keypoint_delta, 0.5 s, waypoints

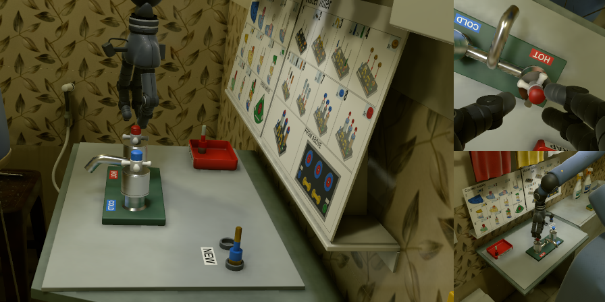R -158 339 1160, -2 100 2, -50 -3 87, 30, tips 0 -27 176, 15 26 178, -15 26 178. Camera 510, 3 33 94, 100 -10 0

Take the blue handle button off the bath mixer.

R519498353484500498517499510t500500500i500501500m500500500
